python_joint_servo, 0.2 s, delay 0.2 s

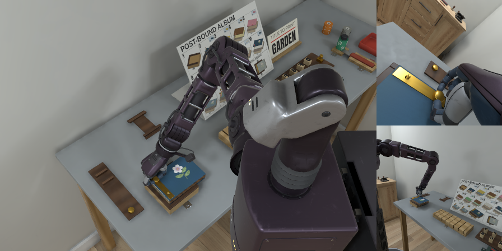R joints 21 82 -79 105 5 -3 55, 309 -331 858, 0 0 -100, 83 56 0, 7, tips 12 24 91, 16 51 92, 6 36 56, -8 33 51, -18 33 46. Torso joints 802. Base. Camera 214 313 1895, -1 -64 -77, -100 2 0
arm.servo_j([0.362, 1.435, -1.374, 1.825, 0.089, -0.048, 0.961])
arm.gripper.move(0.007)
arm.move_thumb(0.012, 0.024, 0.091)
arm.move_index(0.016, 0.051, 0.092)
arm.move_middle(0.006, 0.036, 0.056)
arm.move_ring(-0.008, 0.033, 0.051)
arm.move_little(-0.018, 0.033, 0.046)
torso.move(0.802)
base.move(0.000, 0.000, 0.000)

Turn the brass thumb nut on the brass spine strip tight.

arm.servo_j([-0.041, 1.417, -0.953, 1.887, -0.067, -0.205, 1.217])
arm.gripper.move(0.000)
arm.move_thumb(0.016, 0.040, 0.083)
arm.move_index(0.018, 0.037, 0.084)
arm.move_middle(0.006, 0.037, 0.054)
arm.move_ring(-0.008, 0.034, 0.048)
arm.move_little(-0.017, 0.033, 0.044)
